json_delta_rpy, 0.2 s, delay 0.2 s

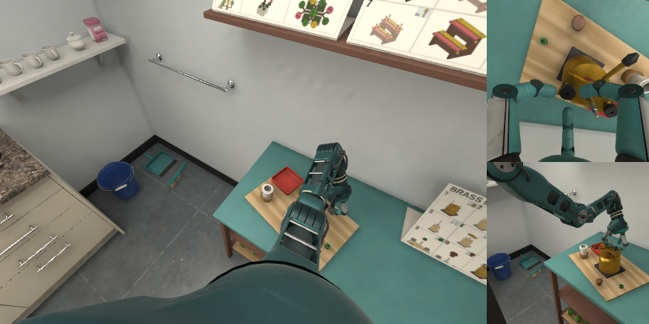R 555 -132 190, 0 0 -100, 53 84 0, 38, tips 0 -28 136, 24 14 136, -24 14 136. Base. Camera 100 27 918, 58 22 -78, 35 -93 0

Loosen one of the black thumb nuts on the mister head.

{"arm": {"position": {"x": 0.1, "y": 0.8, "z": -5.7}, "rotation": {"roll": -0.1, "pitch": 0.0, "yaw": -7.5}, "grip": 0.23, "thumb": {"thumb_x": 0.0, "thumb_y": 3.6, "thumb_z": -0.3}, "index": {"index_x": -1.9, "index_y": -0.4, "index_z": -0.3}, "middle": {"middle_x": 1.8, "middle_y": -0.7, "middle_z": -0.2}}}
